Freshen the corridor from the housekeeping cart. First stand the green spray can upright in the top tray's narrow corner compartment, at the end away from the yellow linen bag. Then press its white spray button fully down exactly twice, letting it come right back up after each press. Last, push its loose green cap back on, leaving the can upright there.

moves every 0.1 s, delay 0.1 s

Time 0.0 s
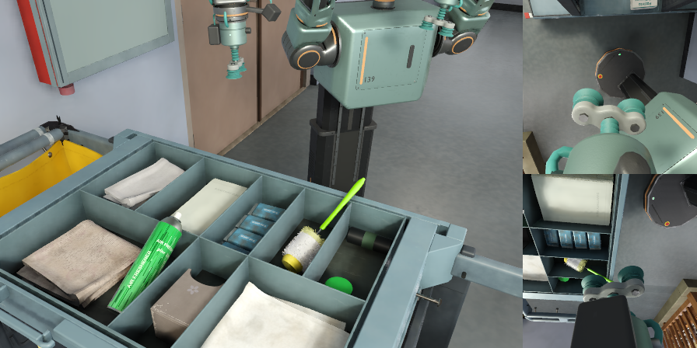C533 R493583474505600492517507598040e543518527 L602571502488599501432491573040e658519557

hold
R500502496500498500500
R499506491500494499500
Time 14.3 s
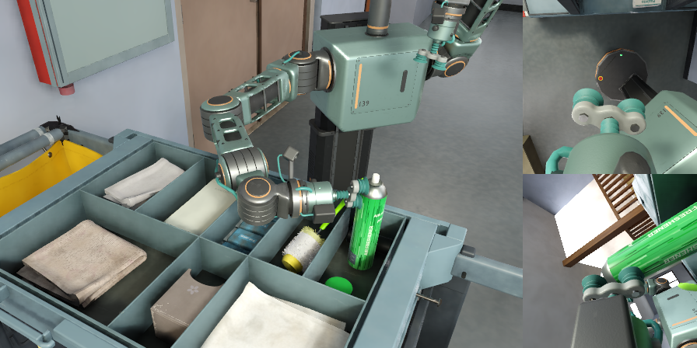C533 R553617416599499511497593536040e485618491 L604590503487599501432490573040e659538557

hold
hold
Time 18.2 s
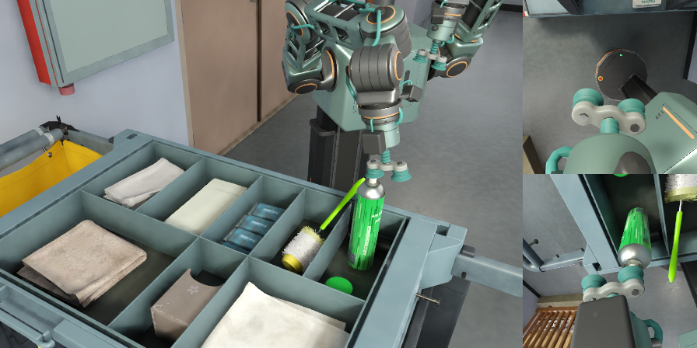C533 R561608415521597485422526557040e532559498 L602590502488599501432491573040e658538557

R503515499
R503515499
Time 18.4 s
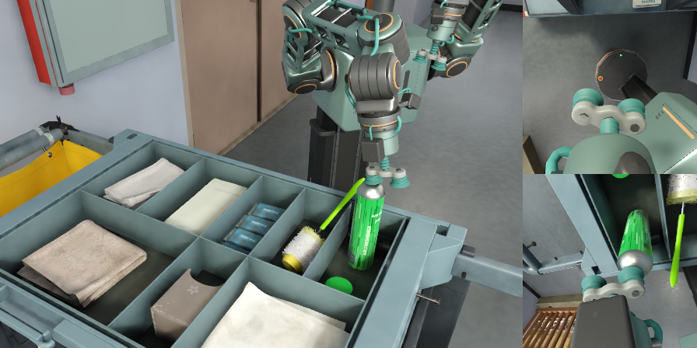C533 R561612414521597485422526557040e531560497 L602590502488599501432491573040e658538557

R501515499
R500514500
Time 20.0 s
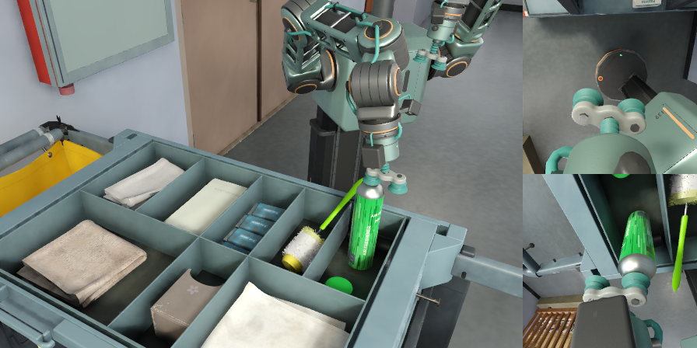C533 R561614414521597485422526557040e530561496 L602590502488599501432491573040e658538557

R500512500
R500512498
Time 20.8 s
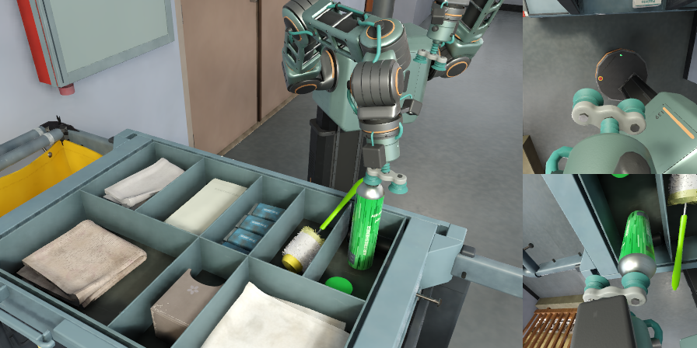C533 R561613414520597485422525557040e531560497 L602590502488599501432491573040e658538557

R499478501
R501487500
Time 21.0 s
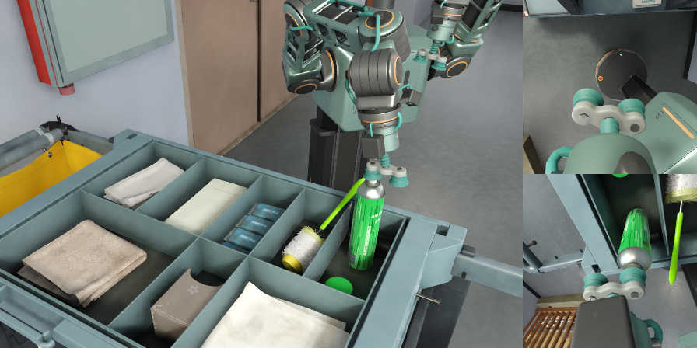C533 R560607415521597485422526557040e533558498 L602590502488599501432491573040e658538557

hold
R500500499
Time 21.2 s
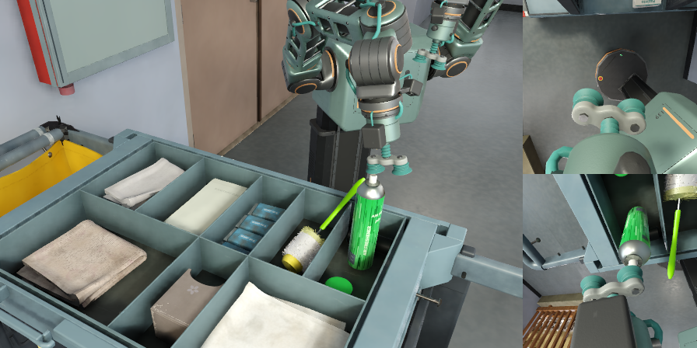C533 R561605415521597485422526557040e534558498 L602590502488599501432491573040e658538557

hold
R500499500500499500500
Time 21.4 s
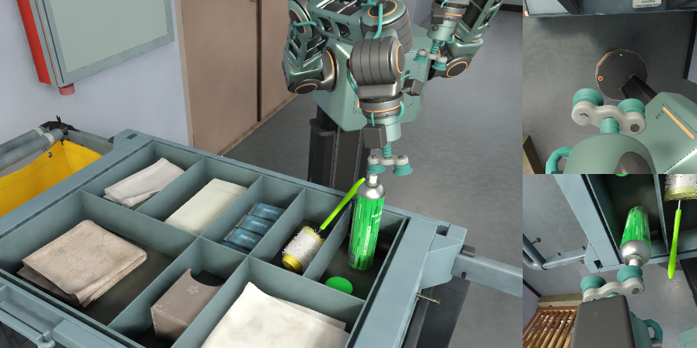C533 R561605415521597485422526557040e534558498 L602590502488599501432491573040e658538557

R500498500500498501500
R498497498500495502500
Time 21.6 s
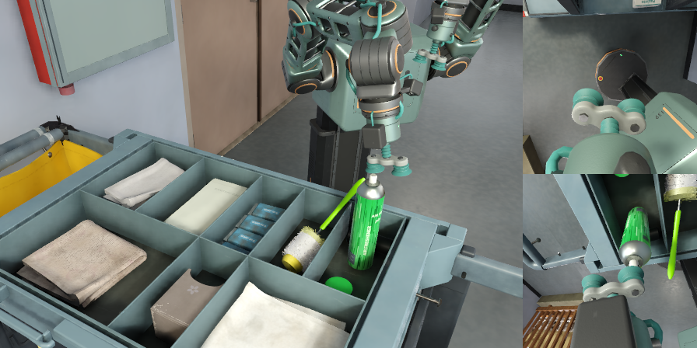C533 R560604414521597485422526556040e535558498 L602590502488599501432491573040e658538557

R494497493500487503500
R490497488500479504500
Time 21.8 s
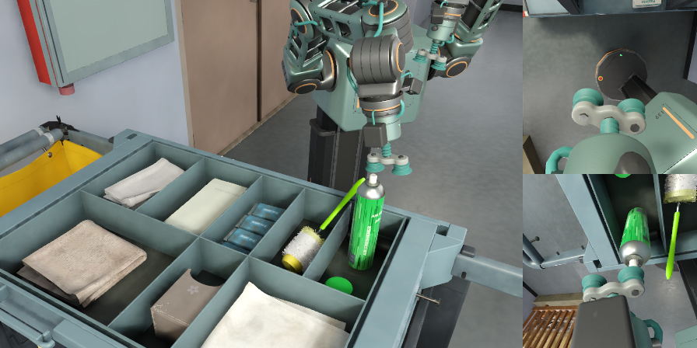C533 R560604414520597486420525554040e535558498 L602590502488599501432491573040e658538557

R486501482499471507500
R482507479498464509500
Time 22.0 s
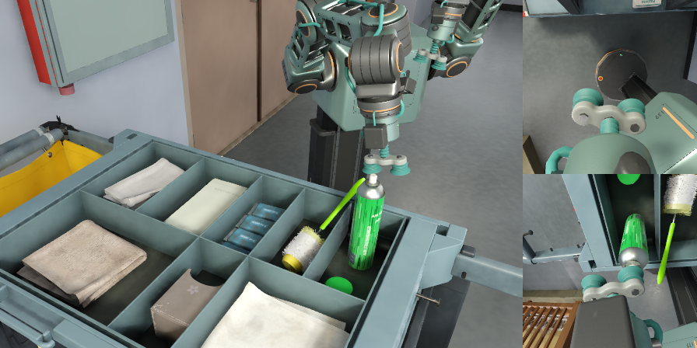C533 R557603411519598490409521536040e540563494 L602590502488599501432491573040e658538557

R481518478498460510500
R481531478498460510500
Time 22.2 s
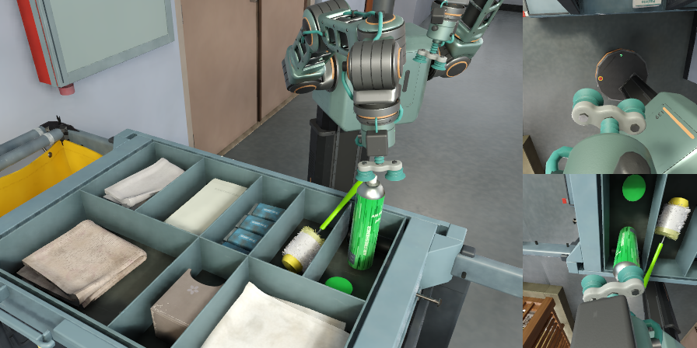C533 R553605406514599493401514509040e541570490 L602590502488599501432491573040e658538557

R482544479498464510500
R484552482498468508500
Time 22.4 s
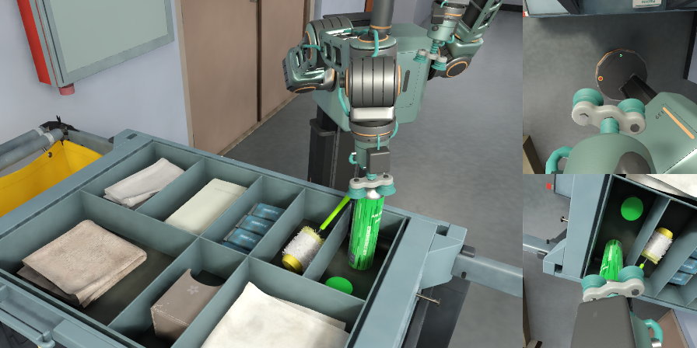C533 R551610403509599495401508486040e541574487 L602590502488599501432491573040e658538557

R489554486499476506500
R493552491500483504500
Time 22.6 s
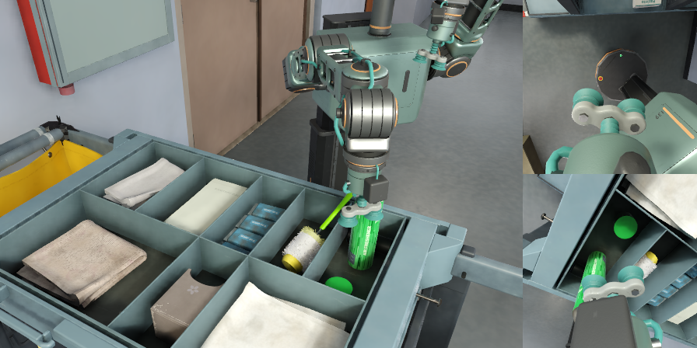C533 R547622398504600495408502462040e540581484 L602590502488599501432491573040e658538557

R496544495501491503500
R498535498501497501500
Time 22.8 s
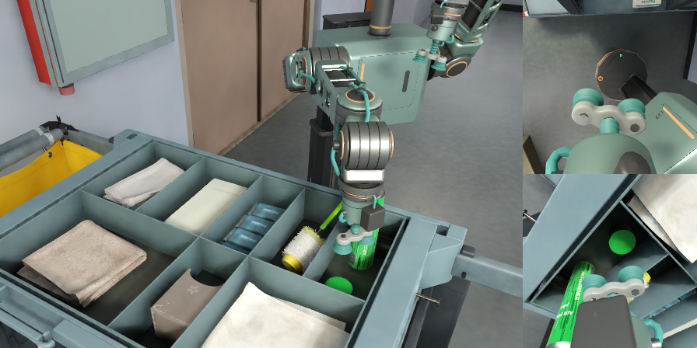C533 R545633396501600496413499450040e540586482 L602590502488599501432491573040e658538557

R499524500501500500500
R500515501501500500500
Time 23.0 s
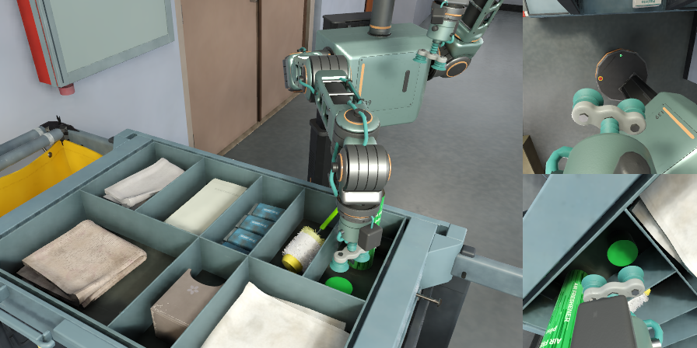C533 R545643396500600498415499447040e540591480 L602590502488599501432491573040e658538557

R500507500
hold
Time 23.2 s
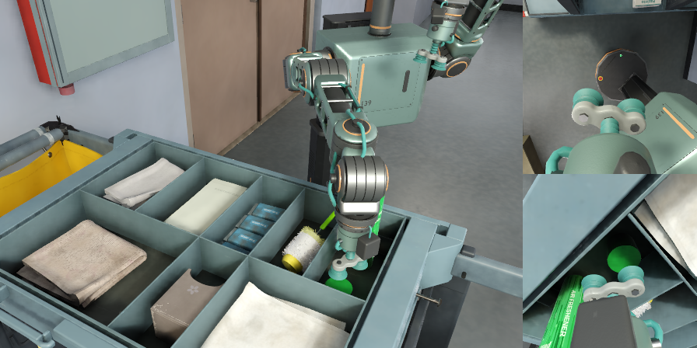C533 R545645396500600498415499447040e540592480 L602590502488599501432491573040e658538557

hold
hold
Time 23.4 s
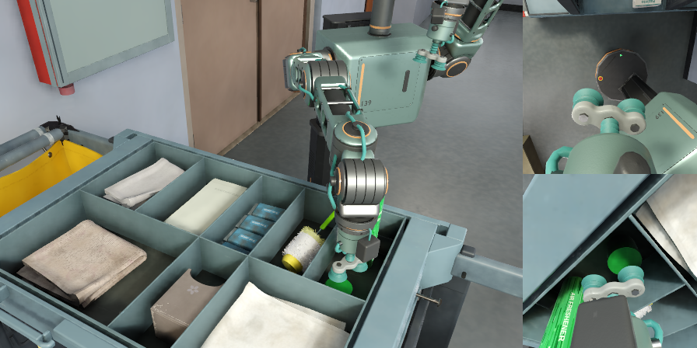C533 R545645396500600498415499447040e540592480 L602590502488599501432491573040e658538557

hold
hold
R499499501
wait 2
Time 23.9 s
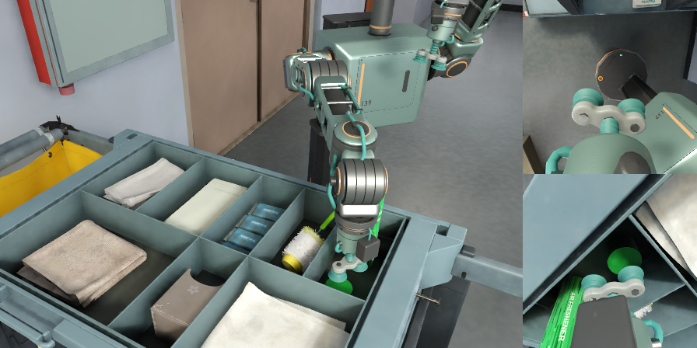C533 R545645396500600498415499447040e540592480 L602590502488599501432491573040e658538557

hold
R500501500500495500460
